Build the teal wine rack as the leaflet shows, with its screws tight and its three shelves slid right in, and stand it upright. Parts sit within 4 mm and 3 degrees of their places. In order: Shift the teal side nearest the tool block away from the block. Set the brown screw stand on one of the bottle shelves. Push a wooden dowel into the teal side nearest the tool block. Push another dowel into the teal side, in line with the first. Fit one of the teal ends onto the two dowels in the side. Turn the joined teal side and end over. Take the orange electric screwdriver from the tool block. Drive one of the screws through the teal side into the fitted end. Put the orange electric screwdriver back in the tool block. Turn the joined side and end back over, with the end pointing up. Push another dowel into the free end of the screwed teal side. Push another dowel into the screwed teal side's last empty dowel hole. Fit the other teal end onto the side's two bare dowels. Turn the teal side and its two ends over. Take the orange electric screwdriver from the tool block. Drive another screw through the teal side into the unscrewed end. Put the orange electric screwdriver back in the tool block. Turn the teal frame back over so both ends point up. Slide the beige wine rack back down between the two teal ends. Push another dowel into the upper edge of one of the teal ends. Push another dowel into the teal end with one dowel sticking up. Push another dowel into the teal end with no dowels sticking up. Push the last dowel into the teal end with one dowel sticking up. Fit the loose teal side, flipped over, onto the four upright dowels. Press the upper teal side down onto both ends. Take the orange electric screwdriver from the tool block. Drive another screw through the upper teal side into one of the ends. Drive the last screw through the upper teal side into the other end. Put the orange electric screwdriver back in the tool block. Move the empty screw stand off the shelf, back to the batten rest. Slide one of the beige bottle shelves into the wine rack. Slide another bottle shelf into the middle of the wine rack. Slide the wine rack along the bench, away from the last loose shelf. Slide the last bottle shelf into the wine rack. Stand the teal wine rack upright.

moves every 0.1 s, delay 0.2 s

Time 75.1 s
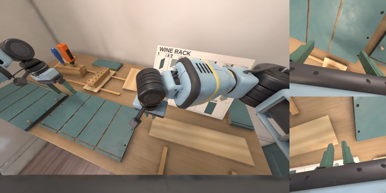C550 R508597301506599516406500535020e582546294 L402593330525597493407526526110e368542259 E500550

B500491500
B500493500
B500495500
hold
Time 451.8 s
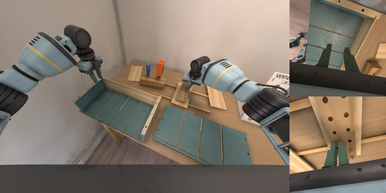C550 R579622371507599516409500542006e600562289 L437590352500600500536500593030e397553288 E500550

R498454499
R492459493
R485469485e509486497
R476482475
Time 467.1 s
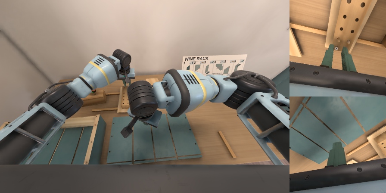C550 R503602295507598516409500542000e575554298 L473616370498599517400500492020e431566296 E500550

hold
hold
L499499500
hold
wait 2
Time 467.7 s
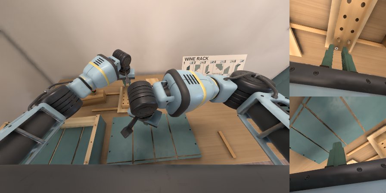C550 R503602295507598516409500542000e575554298 L472616370498598518400500492020e430566296 E500550

L500503500
L500507499
L500513498
L500516498
L500517499
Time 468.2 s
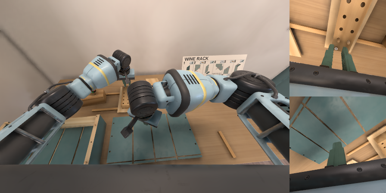C550 R504602295507598516409500542000e575554298 L472618370498598518400500492020e430568296 E500550

L501515499
L501511499
L500507500
hold
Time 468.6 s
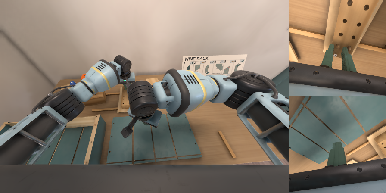C550 R504602295507598516409500542000e575554298 L472625369498598518400500492020e431571295 E500550

hold
hold
L500500500500500500480
hold
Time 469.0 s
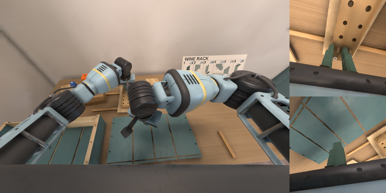C550 R504602295507598516409500542000e575554298 L472626369498598518400500492020e431571295 E500550

hold
hold
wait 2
L500495500
L500489500
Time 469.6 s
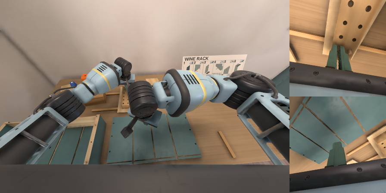C550 R503602295507598516409500542000e575554298 L472626369498598518400500492006e431571295 E500550

L500478500
L500469500
L500459500
L500452500
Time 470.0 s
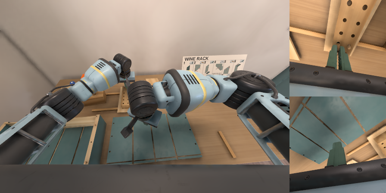C550 R504602295507598516409500542000e575554298 L472617369498598518400500492006e430568296 E500550

L500448499
L500447499e500471506
L498449498e498471505
L495453496
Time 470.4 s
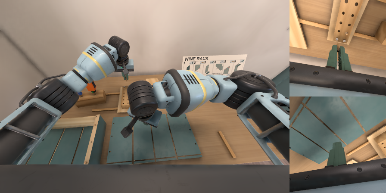C550 R504602295507598516409500542000e575554298 L472596369498598518400500492006e429558298 E500550

L484467490
L471480483
L461492477e454504489
L456498474e445496484
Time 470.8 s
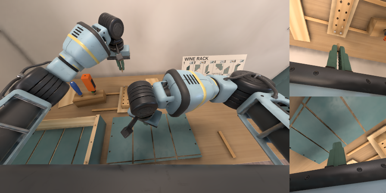C550 R503602295507598516409500542000e575554298 L465581365498598518400500492006e421552298 E500550

L454501472e444494480
L454501471e447494476
L454501472e451494473
L454500472e455498470
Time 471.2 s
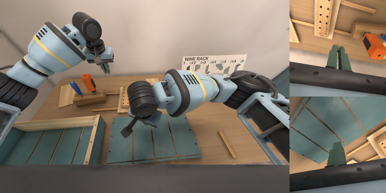C550 R504602295507598516409500542000e575554298 L446580353498598518400499492006e398551289 E500550

L454501471e459500469
L454501472
L454501472
L454500472
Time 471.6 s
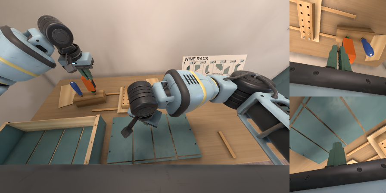C550 R504602295507598516409500542000e575554298 L427580341498598518400500492006e380550276 E500550

L454500472
L454500472
L454500472
L454500472
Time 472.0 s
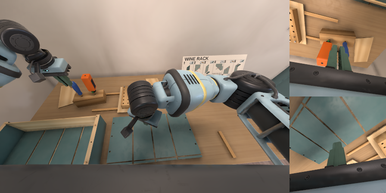C550 R504602295507598516409500542000e575554298 L407580329498598518400500492006e366550259 E500550

L454500472
L454500472
L455500472
L455500472
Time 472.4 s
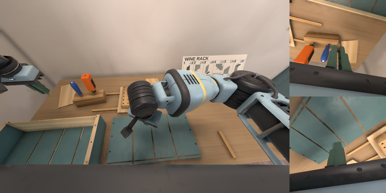C550 R504602295507598516409500542000e575554298 L387580317498598518400500492006e358546239 E500550

L454500472
L454500472
L454500472
L454500472
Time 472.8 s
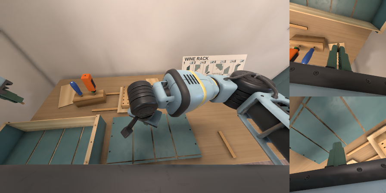C550 R504602295507598516409500542000e575554298 L367580305498598518400500492006e355540221 E500550

L454500472
L454500472e503491473
L455501472e503495478
L458504474
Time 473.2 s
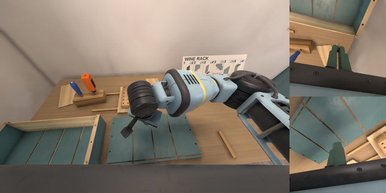C550 R503602295507598516409500542000e575554298 L347580293498598518400500492006e355534207 E500550

L466514479
L476526486
L488538493
L496544498
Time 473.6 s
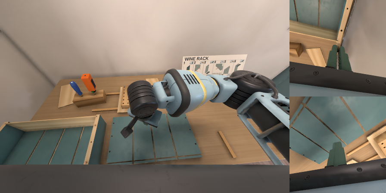C550 R503602295507598516409500542000e575554298 L333586285498598518400500492006e357533201 E500550

L500536500
L501523500
L500510500
hold
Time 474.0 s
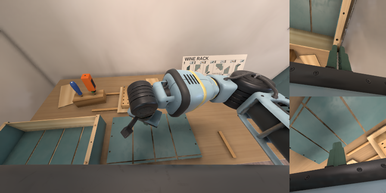C550 R504602295507598516409500542000e576554298 L332601284498598518400500492006e356533202 E500550

L500500500
hold
L500501500
L501505501
L501510503
L501511504
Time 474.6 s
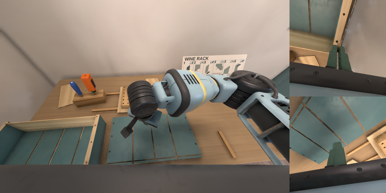C550 R504602295507598516409500542000e575554298 L332602284498598518400500492006e356533202 E500550

L500510504
L500508504
L500508503
L500509502
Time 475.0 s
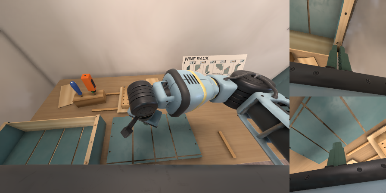C550 R504602295507598516409500542000e575554298 L332606286498598518400500492006e356534204 E500550

L500510501
L499511501500500500500
L499513500
L499512500
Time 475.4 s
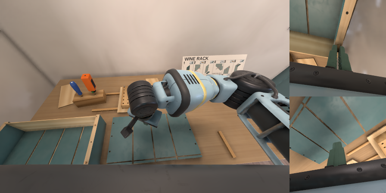C550 R503602295507598516409500542000e575554298 L332609286498598518400500492006e355535206 E500550

hold
hold
L499501500
L499495500
